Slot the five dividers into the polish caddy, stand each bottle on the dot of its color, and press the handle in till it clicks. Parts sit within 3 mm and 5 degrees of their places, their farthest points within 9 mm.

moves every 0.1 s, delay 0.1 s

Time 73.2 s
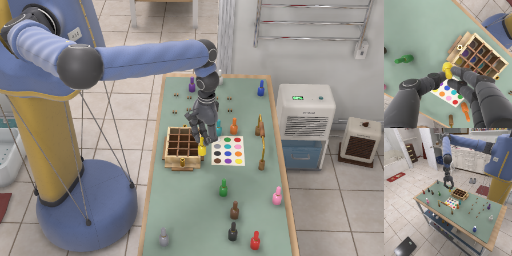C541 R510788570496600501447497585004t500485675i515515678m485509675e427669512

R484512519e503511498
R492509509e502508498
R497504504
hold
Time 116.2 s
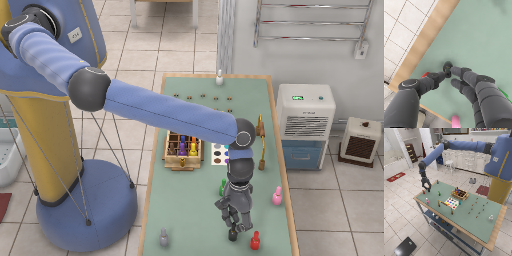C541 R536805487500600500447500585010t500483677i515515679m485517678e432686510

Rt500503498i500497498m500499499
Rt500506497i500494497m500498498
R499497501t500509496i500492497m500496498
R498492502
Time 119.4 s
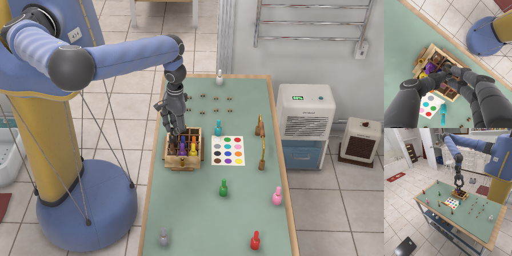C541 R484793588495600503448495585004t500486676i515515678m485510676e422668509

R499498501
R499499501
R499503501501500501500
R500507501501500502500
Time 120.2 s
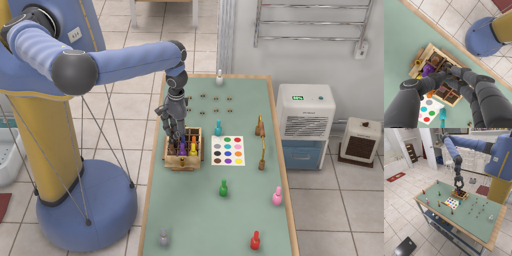C541 R484800588493600504448493585004t500486676i515515678m485510676e424673509

R499512501t500505498i500489496e503507500
R499508502
R500503502
hold
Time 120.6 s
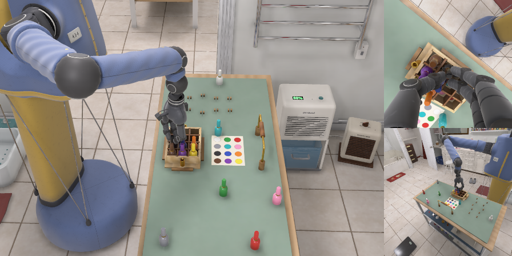C541 R484804588493600504448493585004t500486676i515514678m485510676e426675509

hold
R499499501
Rt500504499i500492497
Rt500501500i500497499
R499500501t500499500i500501500m500501500
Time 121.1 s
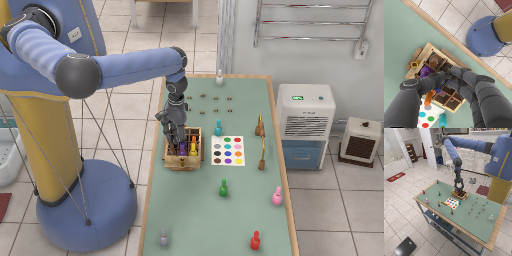C541 R484804588493600504448493585004t500485676i515515678m485510676e426675509

Rt500498500i500502500m500502500
R499498501t500497500i500503500m500504500
R500491501t500496500i500504500m500505500
R502483500t500492500i500507500m500509501
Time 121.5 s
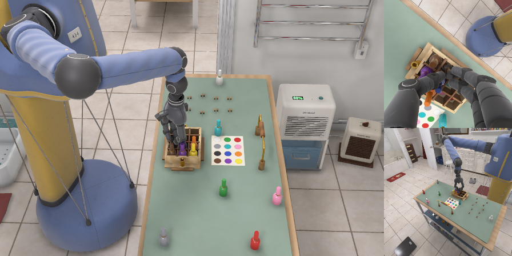C541 R483804588493600504448493585010t500482676i515517678m485512676e425675509

R510477495m500509502
R520474488m500507502
R532477479m500504501e499488504
R541484473499500499500e504492506
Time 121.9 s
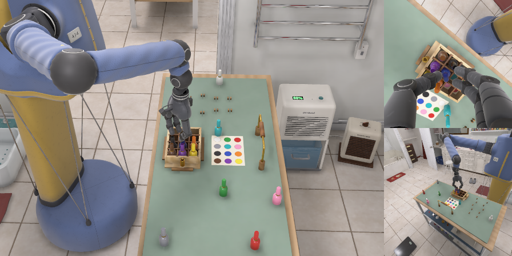C541 R489794584493600505448492585025t500475676i515523678m485522678e424671509

R545490470m500502500e509497507
R545494470498500499500e512501507
R545496470498500498500e514501509
R546498470e516501511
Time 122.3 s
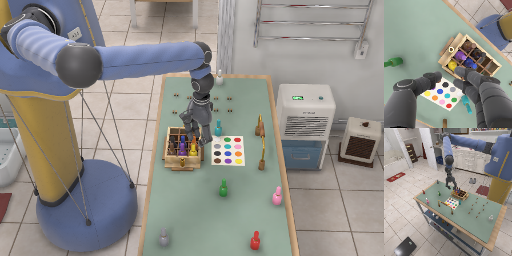C541 R508791571494600504448493585026t500475676i515524678m485524678e427668512

R546498470
R546498470498500498500
R546499470
R545500470498500498500e523505517
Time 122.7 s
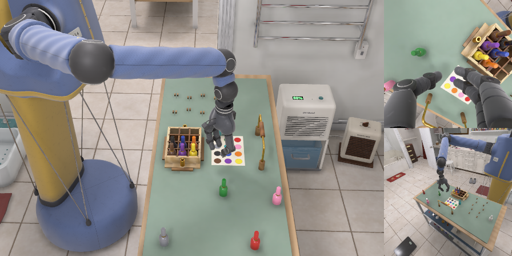C541 R528791558495600503448495585026t500475676i515524678m485524678e434669517

R545500470498500498500e525506519
R545498470498500497500e527507521
R545499470
R546501470498500498500
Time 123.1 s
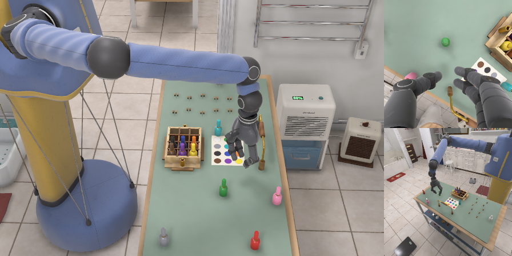C541 R547791545497600502448497585026t500475676i515524678m485524678e444670525

R546502470
R545504470498500498500
R543507472
R538510474498500498500
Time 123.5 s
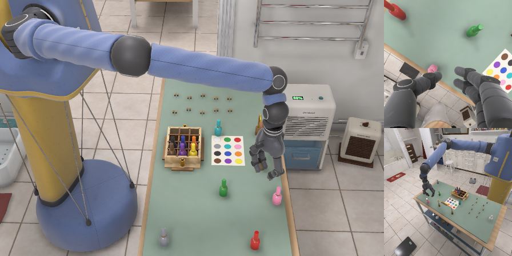C541 R568793530498600502448498585026t500475676i515524678m485524678e462680541

R527511483
R514511491
R504507497
hold
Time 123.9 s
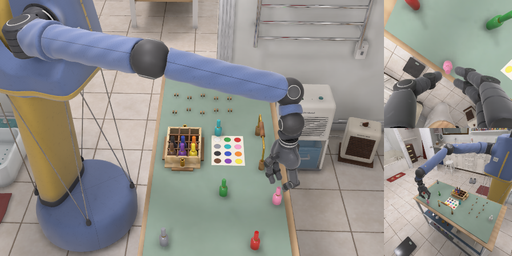C541 R576797525499600501448499585026t500475676i515524678m485524678e469687549

R499499502
hold
Rt500503500i500495499m500497500
R499503502t500504500i500494499m500496500
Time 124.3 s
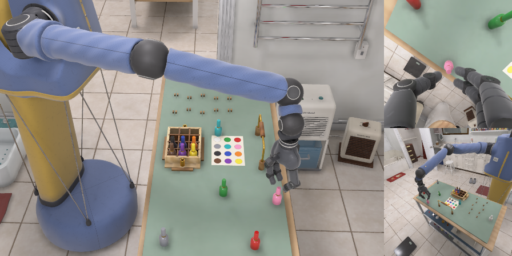C541 R577797525500600500448500585025t500476676i515523678m485523678e469687549

R499507502i500494500
R499513503t500504500i500495500m500496500
R500516503t500504500i500496500m500496500
R500514503t500504500i500495500m500496500
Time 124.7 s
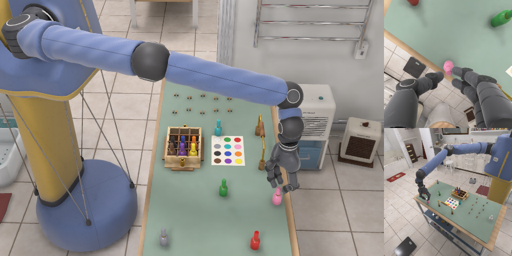C541 R577803525500600500448500585014t500481676i515516678m485518678e470691550

R499509503t500504500m500496500
R498504502t500504500i500499500m500496500
Rt500501500i500498499m500501500
Rt500503498i500496498m500499499
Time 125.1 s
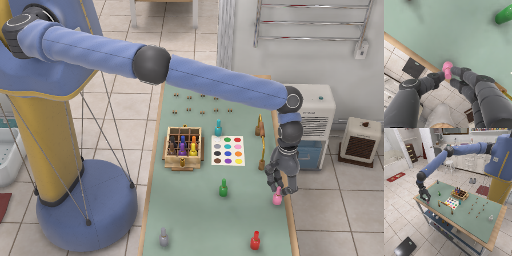C541 R577805525500600500448500585009t500484677i515515678m485515678e470693550

Rt500506497i500493497m500497498
Rt500507497i500492497m500495498
hold
hold
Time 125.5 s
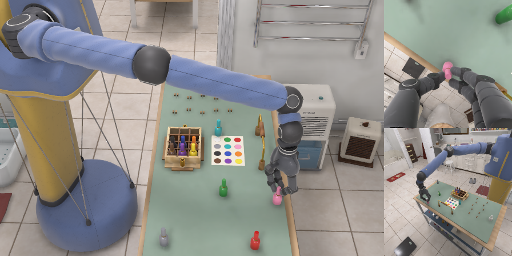C541 R577806525500600500448500585006t500485676i515514678m485512676e470693550

hold
hold
R497492502
R494486505
R486480514
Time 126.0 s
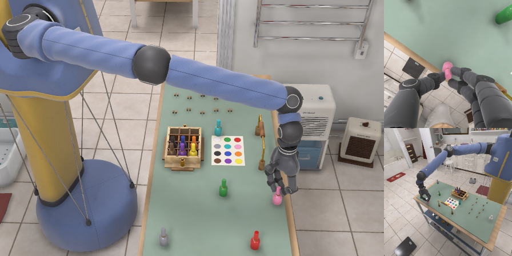C541 R577805526500600500448500585005t500485675i515514678m485511676e470692549

R476478524
R468477532
R463480537501500501500
R462484538
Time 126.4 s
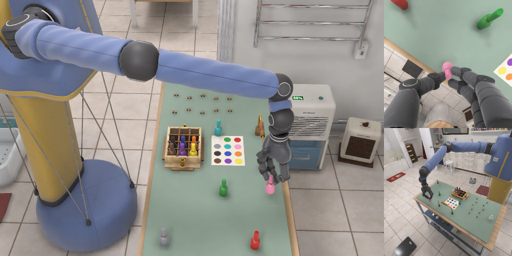C541 R569797534500600499448501585005t500485675i515514678m485511676e461682539

R463487539e480487482
R462489539502500502500e482488485
R462489539
R461488539
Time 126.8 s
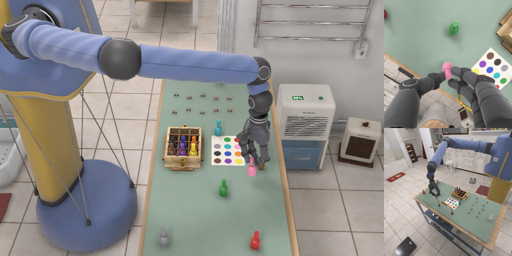C541 R553792549499600500448500585005t500485675i515514678m485511676e450674529

R461489539501501502500
R461489539502500502500
R462489540502500502500e490495493
R462490539e491493495
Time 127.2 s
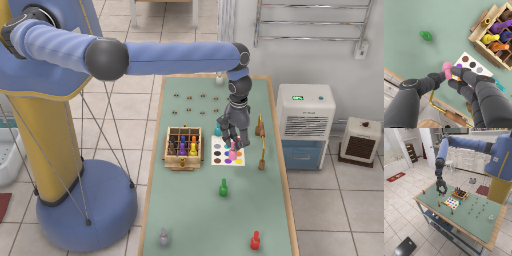C541 R537788565498600501448498585005t500485675i515514678m485511676e442671523

R462489540501500502500e492493496
R462489539502500502500e493482502
R461491539502500503500e494481504
R461495539e496490502
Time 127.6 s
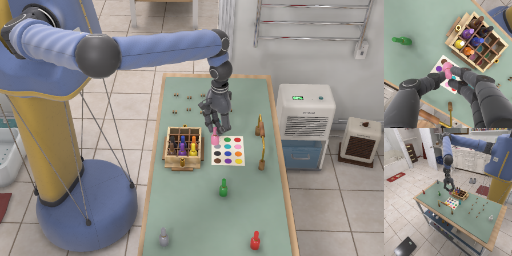C541 R522784581497600502448497585005t500485675i515514678m485511676e437665522

R463502538e500502499
R471513530e504510498
R480523522501500502500e508516499
R489525513e508517499
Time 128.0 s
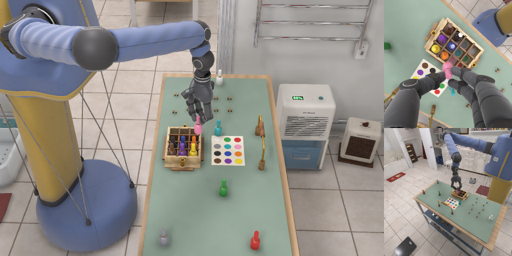C541 R506786596496600503448496585005t500485675i515514678m485511676e438664522

R495518506501500501500e505513498
R498509502
hold
hold
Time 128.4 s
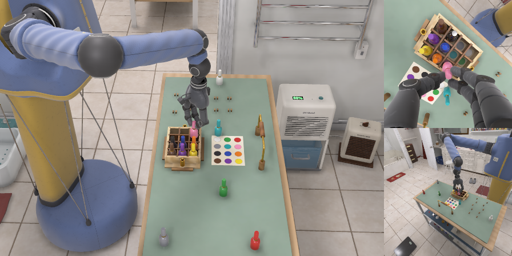C541 R504794598494600504448494585005t500485675i515514678m485511676e439668522

hold
hold
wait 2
R500499502
hold
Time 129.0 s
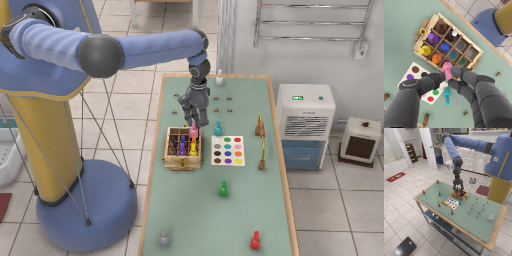C541 R504793598494600504448494585005t500485675i515514678m485511676e439667522

R500498501
hold
hold
R499502502500500499500i500491497
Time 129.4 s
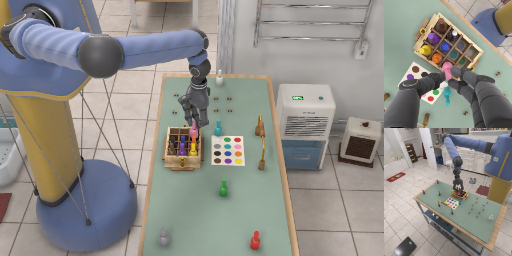C541 R504793598494600504448494585005t500485675i515514678m485511676e439667522

R499506502499500498500
R499511501
R500514501
R500516501
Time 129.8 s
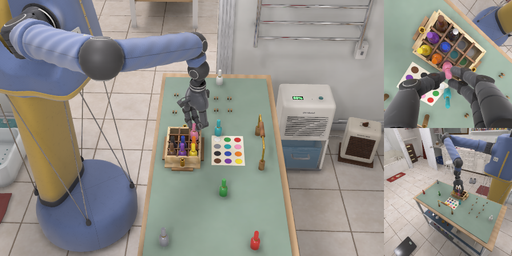C541 R505798598496600503448495585005t500485675i515514678m485511676e440670522

R499515502
R499511502
R499507501
R499504501
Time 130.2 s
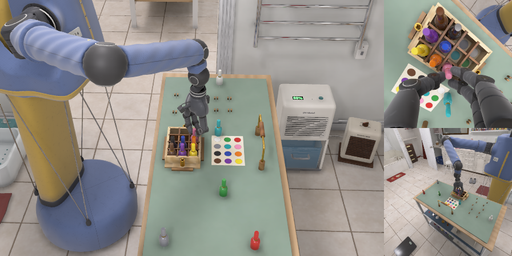C541 R505803598496600503448495585005t500485675i515514678m485511676e442673522

hold
hold
Rt500504499i500493498
Rt500501500i500498499
Rt500499500i500501500m500501500
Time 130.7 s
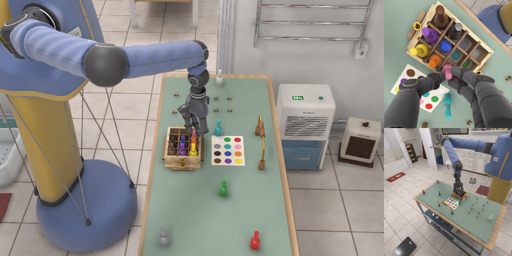C541 R505804598496600503448495585005t500485676i515514678m485511676e442674521

Rt500498500i500502500m500502500
Rt500497500i500503500m500504500
Rt500496500i500504500m500505500
Rt500493500i500507500m500508501
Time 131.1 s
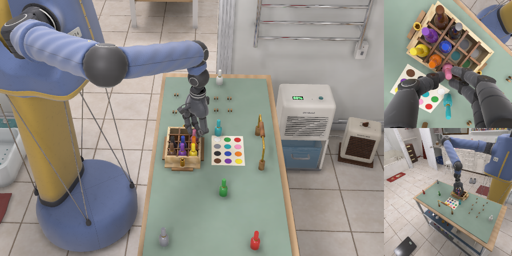C541 R504804598496600503448495585011t500482676i515517678m485513676e442674521

Rm500508502
Rt500496501m500507502
hold
hold
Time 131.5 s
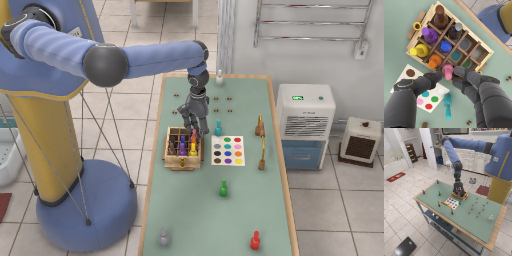C541 R504804598496600503448495585024t500476676i515523678m485522677e442674521

hold
R499497501
R499491502e498493501
R501484503
R510477509
R521474516499500499500
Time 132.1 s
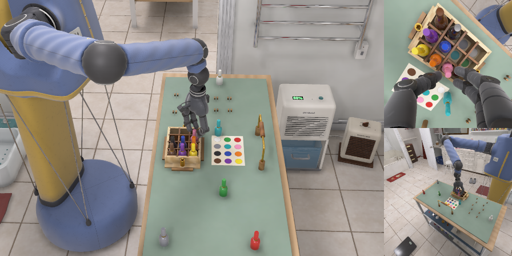C541 R505801598496600503448495585025t500475677i515523678m485523678e441672522

R533479525498500498500
R541487530498500498500
R542496532498500498500e533500536
R537503529e529503532
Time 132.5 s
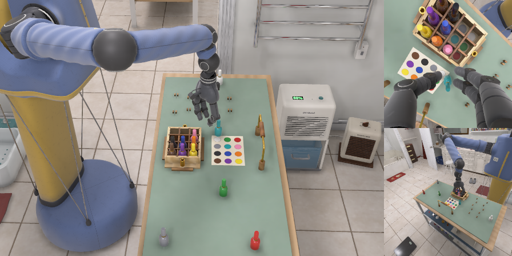C541 R517793607498600501448498585025t500475677i515523678m485523678e450668532

R524509519499500498500
R512511509
R503507503
hold
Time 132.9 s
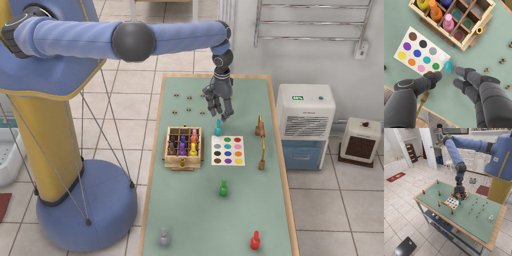C541 R529796615499600500448500585025t500475677i515523678m485523678e459669542

hold
R499503502t500505500i500495500m500497501
R499507502m500496501
R499514501t500506500i500494500m500495500
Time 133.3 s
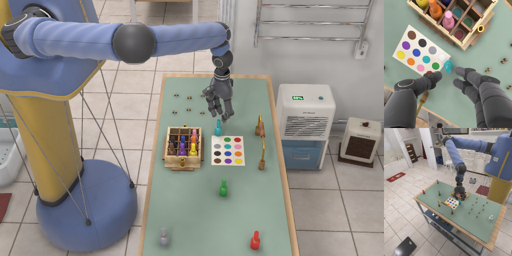C541 R529798615500600500448500585024t500476677i515522678m485522678e459670543

R500517501t500505500i500494500m500494500
R499515501t500505500i500494500m500494500
R499509501t500502500i500499500m500498500
R499504501t500504499i500497499m500498499
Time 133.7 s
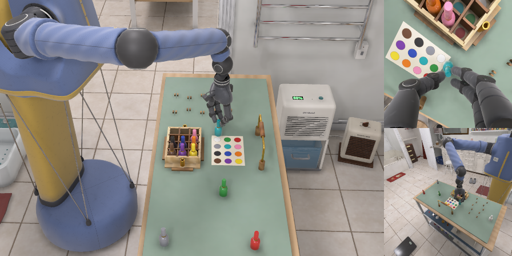C541 R529804615500600500448500585010t500483677i515515679m485516679e461675542

Rt500506497i500495498m500496498
Rt500509496i500493497m500494497
Rt500507497
R499498501t500507498i500492497
